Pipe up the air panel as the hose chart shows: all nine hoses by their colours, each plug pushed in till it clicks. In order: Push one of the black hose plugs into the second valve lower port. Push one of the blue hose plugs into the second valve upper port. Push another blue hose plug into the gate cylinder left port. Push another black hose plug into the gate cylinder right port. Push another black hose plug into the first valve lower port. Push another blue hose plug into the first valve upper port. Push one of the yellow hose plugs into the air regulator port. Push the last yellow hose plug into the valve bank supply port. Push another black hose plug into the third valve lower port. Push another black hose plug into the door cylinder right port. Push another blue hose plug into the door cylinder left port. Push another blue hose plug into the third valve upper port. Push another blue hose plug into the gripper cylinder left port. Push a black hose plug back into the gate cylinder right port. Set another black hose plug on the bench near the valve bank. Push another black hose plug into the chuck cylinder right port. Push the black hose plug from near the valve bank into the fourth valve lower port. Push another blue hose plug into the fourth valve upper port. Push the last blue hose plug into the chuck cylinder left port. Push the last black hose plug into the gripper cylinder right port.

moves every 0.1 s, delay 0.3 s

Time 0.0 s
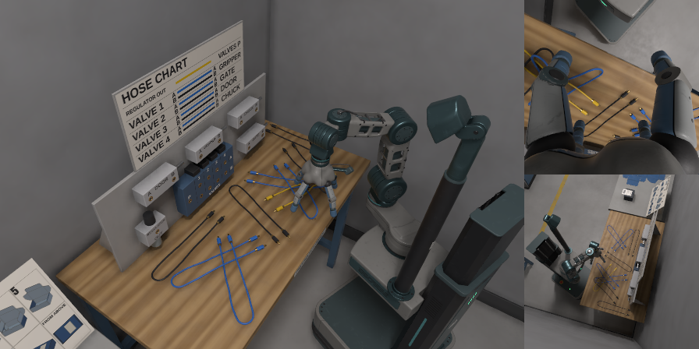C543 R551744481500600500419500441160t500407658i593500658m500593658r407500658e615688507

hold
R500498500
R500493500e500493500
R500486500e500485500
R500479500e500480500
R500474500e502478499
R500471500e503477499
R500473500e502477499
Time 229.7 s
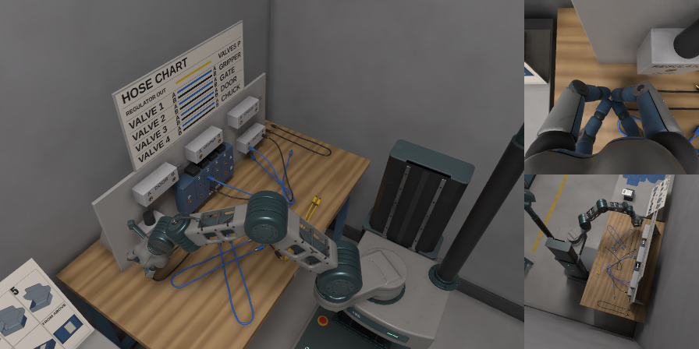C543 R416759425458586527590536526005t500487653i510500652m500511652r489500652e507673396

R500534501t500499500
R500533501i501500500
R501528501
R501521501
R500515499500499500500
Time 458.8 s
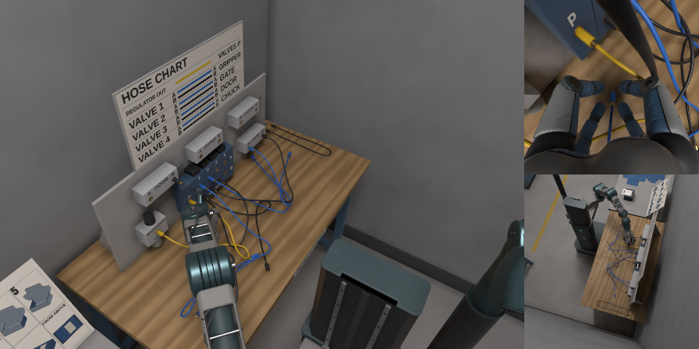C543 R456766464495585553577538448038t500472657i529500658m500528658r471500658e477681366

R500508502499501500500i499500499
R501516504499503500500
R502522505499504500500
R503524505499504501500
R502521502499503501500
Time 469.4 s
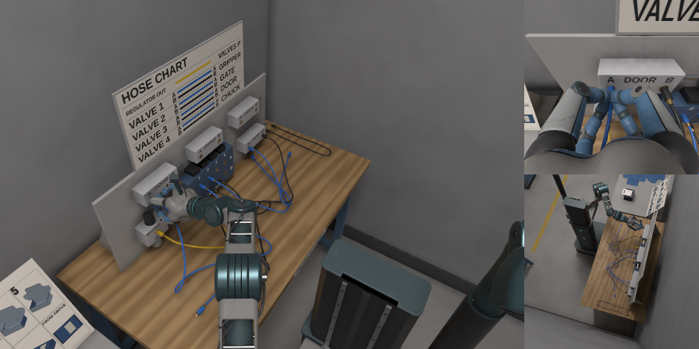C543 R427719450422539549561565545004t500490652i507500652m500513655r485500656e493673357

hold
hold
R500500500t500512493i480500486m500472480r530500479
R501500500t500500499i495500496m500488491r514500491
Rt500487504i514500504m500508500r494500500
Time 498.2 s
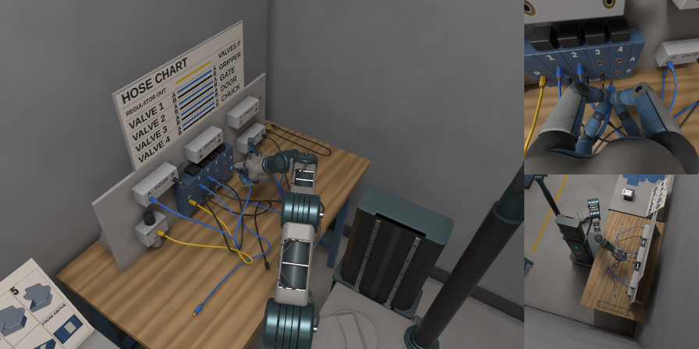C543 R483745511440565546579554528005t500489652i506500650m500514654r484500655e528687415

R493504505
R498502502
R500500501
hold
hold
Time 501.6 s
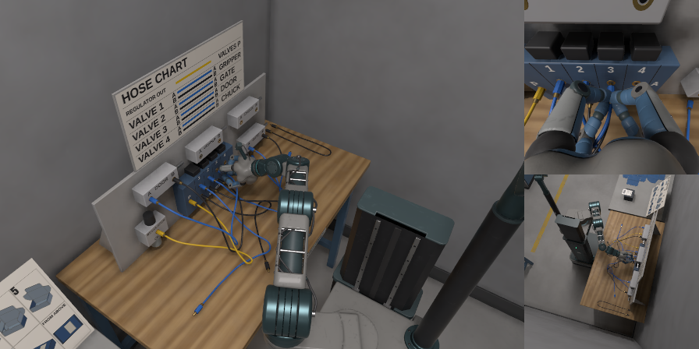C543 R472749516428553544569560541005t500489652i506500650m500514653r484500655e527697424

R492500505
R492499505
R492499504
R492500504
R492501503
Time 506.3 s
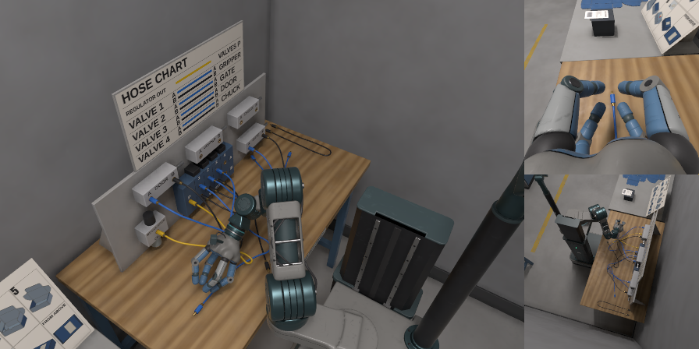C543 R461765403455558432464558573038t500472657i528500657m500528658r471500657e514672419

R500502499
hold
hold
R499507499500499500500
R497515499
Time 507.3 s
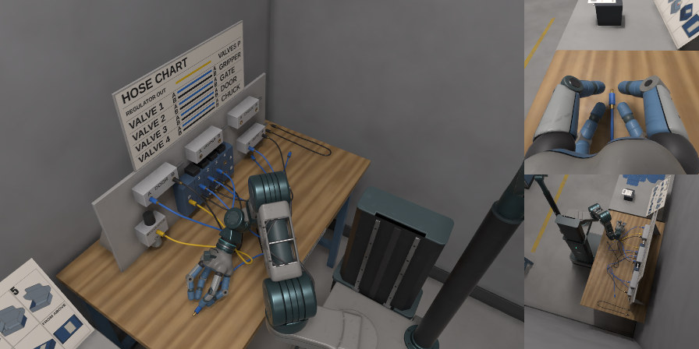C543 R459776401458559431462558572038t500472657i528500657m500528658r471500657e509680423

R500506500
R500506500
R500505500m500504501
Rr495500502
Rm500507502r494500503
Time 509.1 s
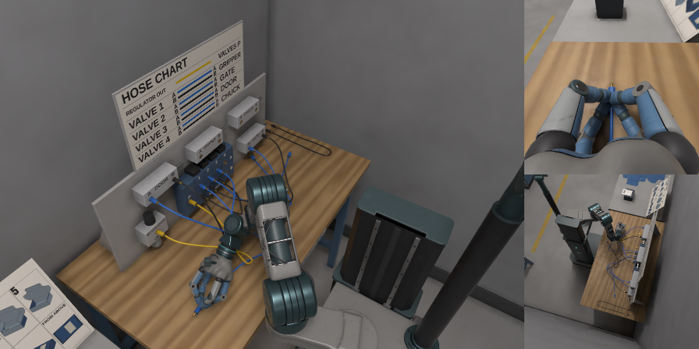C543 R459781401458559431462557572006t500489651i506500649m500514653r487500653e508684425

Rt500510494i485500490m500475484r524500484
Rt500507497i490500494m500480489r519500489
Rt500503499i495500497m500485492r514500492
Rt500505498i493500496m500484491r515500491
Rt500506497i491500495m500482489r517500490
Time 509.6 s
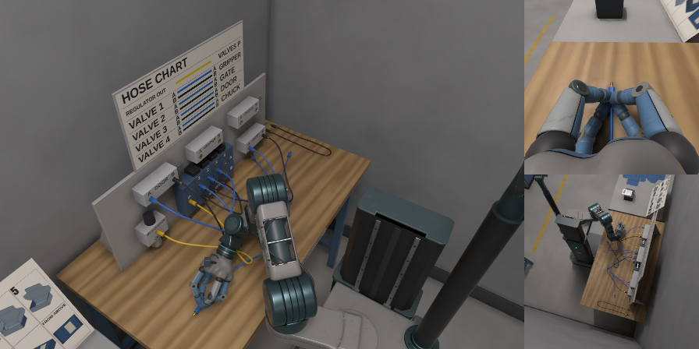C543 R459781401458559431462557572006t500489651i506500649m500514653r487500653e508684425

Rt500507496i490500494m500480488r518500489
Rt500508496i489500494m500479488r519500489
Rt500509496i488500493m500478487r520500488
Rt500509495i487500492m500478486r521500487
Rt500511494i486500491m500476485r523500486
Ri485500490m500475484r524500485
Rt500512493i484500489m500474483r525500484
Rt500513493i483500488m500473482r526500483
Rt500513492i482500487m500472481r527500482
Rt500514492i481500487m500471480r528500481
Rt500515491i481500486m500470479r528500480
Ri481500486
hold
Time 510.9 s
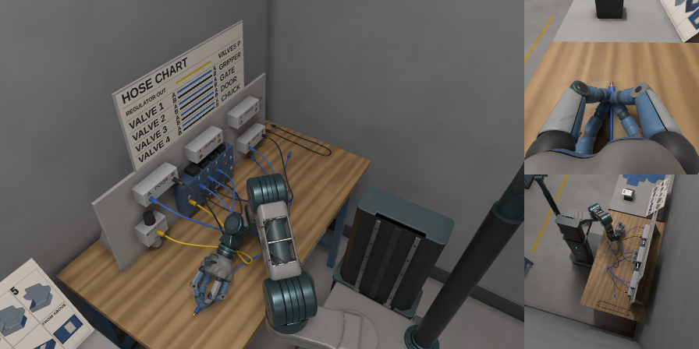C543 R459781401458559431462557573005t500489653i505500650m500513654r488500654e508683425

hold
hold
hold
Rr528500480
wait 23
Rr528500480
R499498499
R500493498
R504485496
R509479494
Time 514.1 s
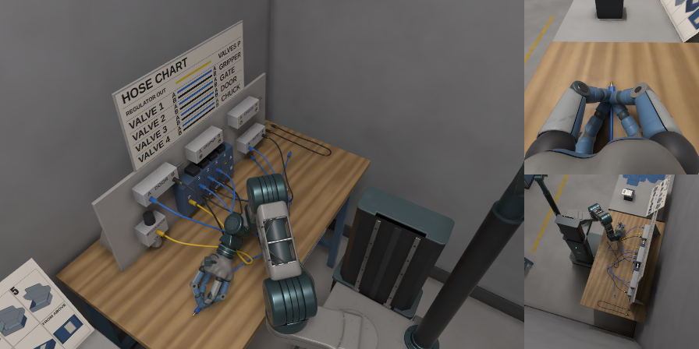C543 R459781401458559431462557573005t500489653i505500650m500513654r488500654e508683425

R512479493
R512483492
R508490495
R503497498
hold
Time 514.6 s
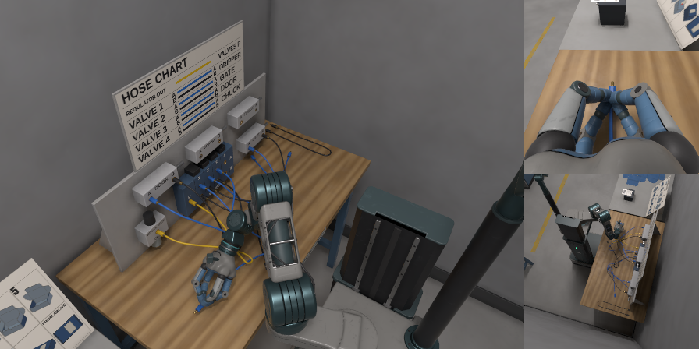C543 R464771398457559431462557573005t500489653i505500650m500513654r488500654e512675419

hold
hold
hold
hold
hold
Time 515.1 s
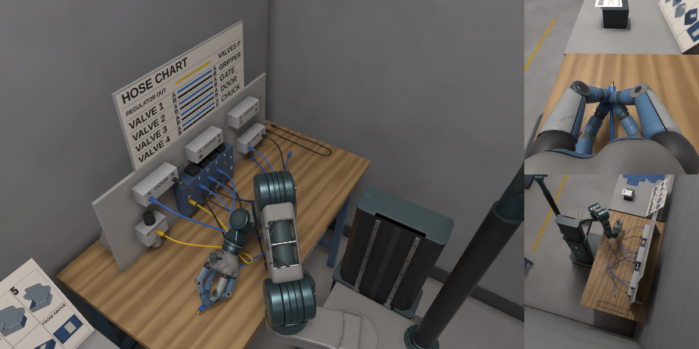C543 R464771398458559431462557572005t500489653i505500650m500513654r488500654e512674419

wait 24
R508499497502498499500
R516499494505496498500
R525498491508494496500
R531497490509493495500
R532492493508494495500
R529485498506496496500
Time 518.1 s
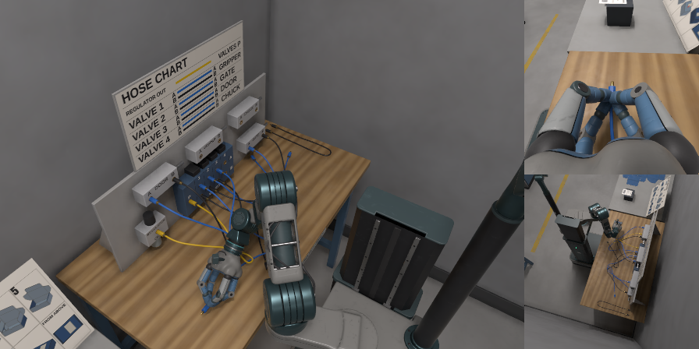C543 R469771396461563433460555574005t500489653i505500650m500513654r488500654e514670413

R524477505504499497500
R521472510501501499500
R518470513500503499500
R514471516499503500500
R504476521499505500500
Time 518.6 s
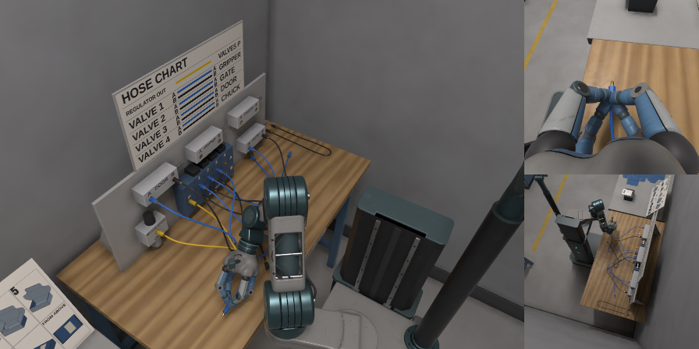C543 R484763395469573438459548577005t500489653i505500650m500513654r488500654e520659398

R494481527499507500500
R487484530500508500500
R484486530500508500500
R482490528500509500500
R480497526500509500500
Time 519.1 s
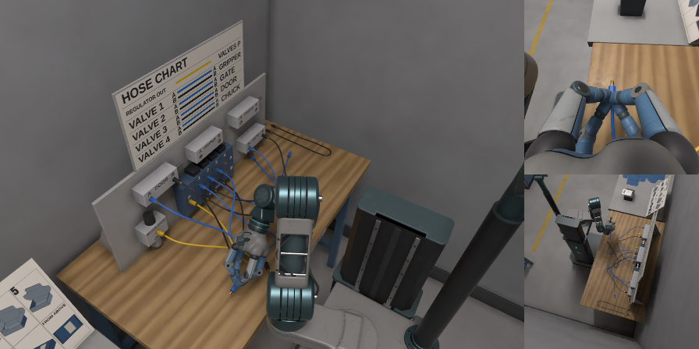C543 R486749408463573442468548582005t500489653i505500650m500513654r488500654e524657399

R478509520501508500500
R475519515502507499500
R474523513502507499500
R475524512503508499500
R480523509503506498500
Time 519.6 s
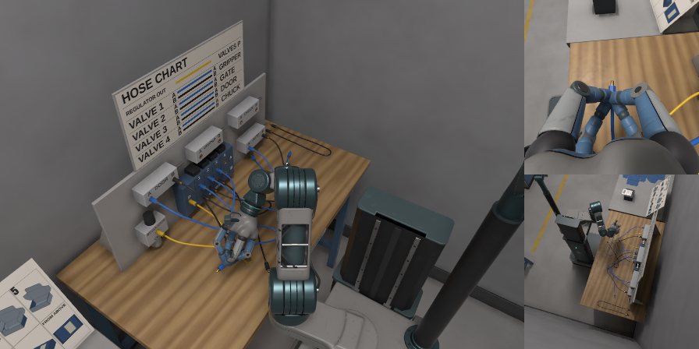C543 R476750419457574448480548585005t500489653i505500650m500513654r488500654e522661408

R485522505503504498500
R491520503503502498500
R495518500503500498500
R497517499503499498500
R497517499503499497500
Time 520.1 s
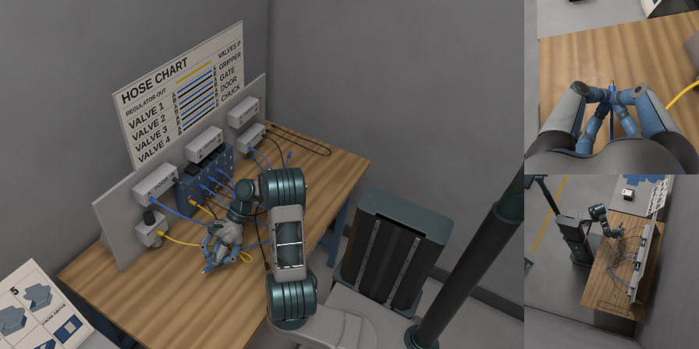C543 R465762424455577455489545588005t500489653i505500650m500513654r488500654e516665411

R497517500503500497500
R497517499503500498500
R497517498503499498500
R498515499502499498500m500471480
R499510500t500507495i490500493m500481487r518500488
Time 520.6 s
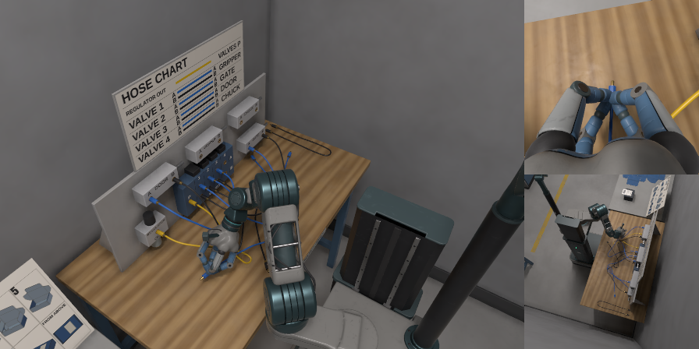C543 R464772424459581458490542590005t500489653i505500650m500513654r488500654e512668412

R499504500501500499500t500494502i508500503m500500498r499500499
Rt500484505i521500507m500514503r485500503
Rt500484504i522500507m500516503r482500504
R501498500
R501495500t500496501m500506502r493500502
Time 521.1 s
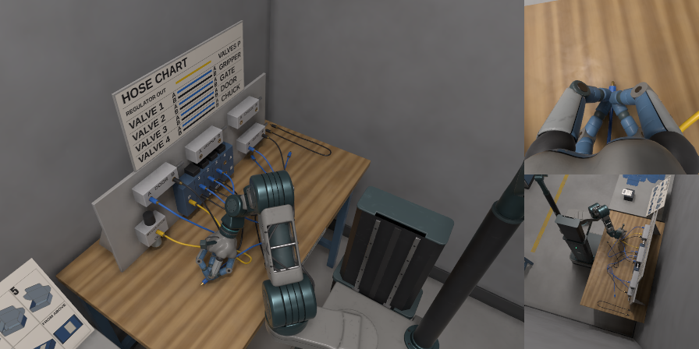C543 R463777424462583460490539591014t500482655i512500653m500516654r486500654e510669413

R500488500499501501500
R499483500498502503500
R500482499496503504500r501500500
R500485499496503504500
R499491500
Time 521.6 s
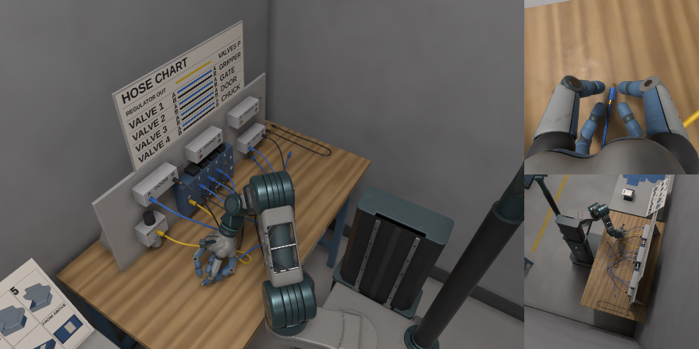C543 R463773424459582460491540591038t500471658i528500657m500528658r471500658e512668411

R499497500499501501500
hold
hold
R501500500
hold
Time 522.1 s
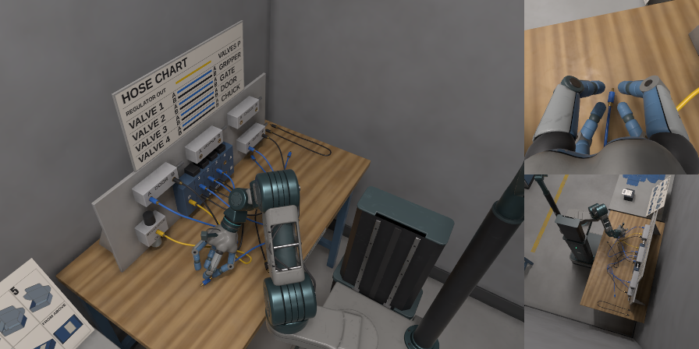C543 R462768423455579458493543590038t500472658i528500657m500528658r472500658e514667411

R500501500
R501508500500504500500
R501515499500508500500
R502519498500510500500
R502521499500509500500
R501517500500506500500
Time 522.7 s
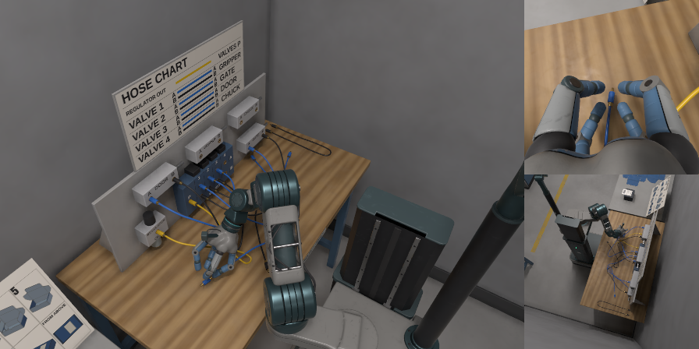C543 R463771424454579460496543590038t500472658i528500657m500528658r472500658e514667412

R500512500
R500507500
R500505500m500501500
R500505500r498500500
Rm500504501
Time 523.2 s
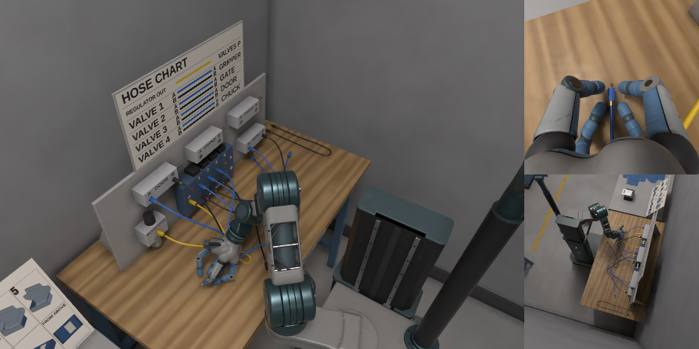C543 R463779423449579465506544590036t500472658i528500657m500527657r473500657e514670414

R499504499r495500502
Rt500507500i495500500m500498502r502500502
R500504499t500504499i497500499m500500501r499500501
R499505499t500509496i486500495m500490496r510500496
Rt500516492i475500488m500479489r521500489
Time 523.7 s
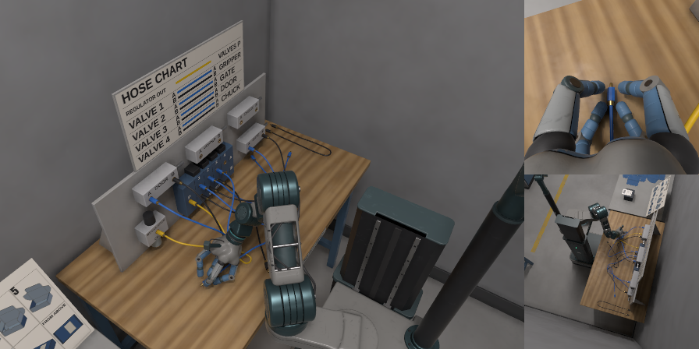C543 R463780424449579465506543590032t500473658i528500657m500524656r476500656e514670415

R499504499t500522488i466500480m500469481r530500481
R500501500t500517490r527500483
Rt500508496i485500491m500480488r520500488
Rt500506498i489500494m500483491r517500491
hold
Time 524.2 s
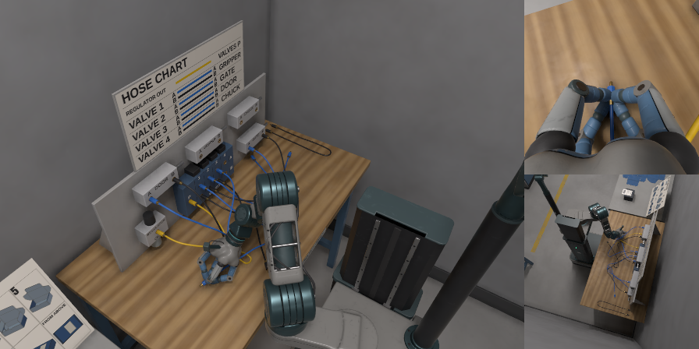C543 R463781423449579465506544590007t500488651i510500651m500514653r485500653e514671415

Rt500507497i486500492m500481489r520500489
Rt500510494i482500488m500476485r524500485
Rt500513493i479500486m500473483r527500483
Rt500514492i478500485m500472481r528500481
R500497500
R500491499i478500484m500471480r529500480
R503481498498500503500t500511494i481500487m500474483r526500483
R505474497496500506500t500506497i488500493m500481489r519500489
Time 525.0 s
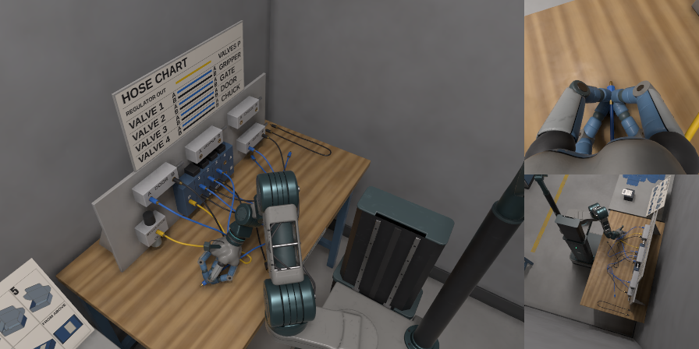C543 R463781423449579465506544590006t500489652i509500651m500514654r485500654e514671415

R507473497495500508500t500508496i486500491m500479487r521500487
R507478497494500508500t500510494i483500488m500476484r525500484
R504487498t500513492i479500485m500472481r528500481
Rt500514491i478500484m500471480r530500480
Rt500512493i481500487m500474483r527500483
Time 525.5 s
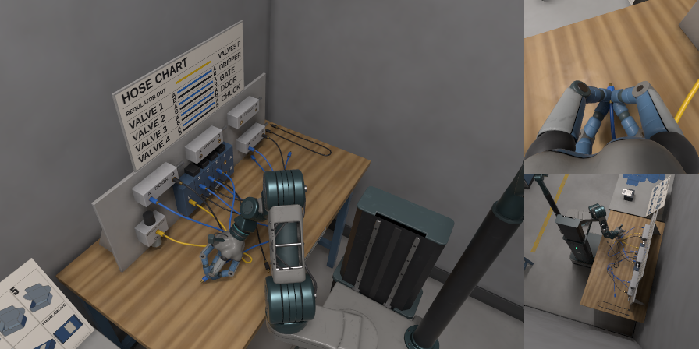C543 R465769422442571460501550587006t500489652i509500651m500514654r485500654e520667414

R500500500t500507496i487500492m500481488r520500488
hold
Rm500480488
R500499499
R502492499500499501500
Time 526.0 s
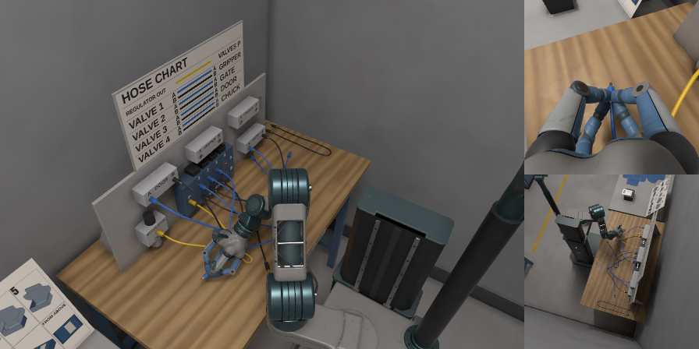C543 R466768422441570459501551586006t500489652i509500651m500514654r485500654e520667414

R504483498499499501500
R507469498498499502500
R510458497498498503500
R511451497498498503500t500509496i485500491m500478487r522500487
R510449499498499503500t500511494i482500488m500475484r525500484
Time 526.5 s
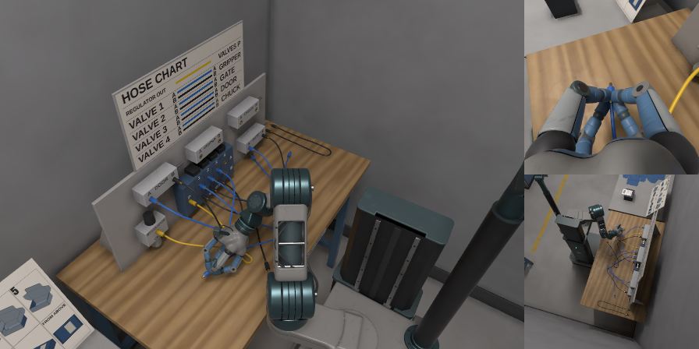C543 R467760421440568458499552585006t500489652i509500651m500514655r485500654e522664411

R508451507498502503500t500513492i479500485m500472481r529500481
R506454516498506503500t500515491i477500484m500470479r531500479
R503460521497508503500
R500465524498509503500e515494508
R499467526498510503500e522491508
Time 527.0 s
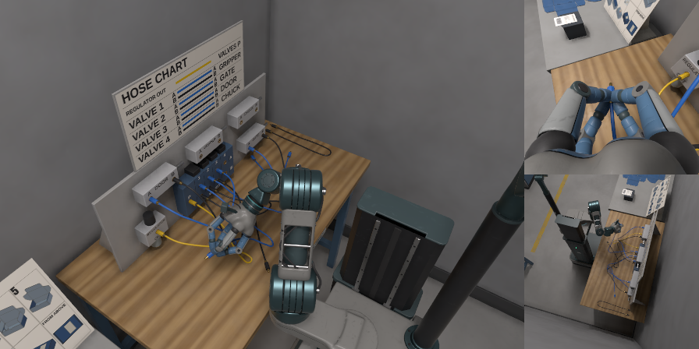C543 R472732425435564459500554584005t500490652i508500651m500514655r485500655e527657403

R501466527498511503500e528492507
R501465526499511503500e529495506
R500464528499512503500e527497504
R501465531499514504500e523498504
R501475534499516504500e519499502
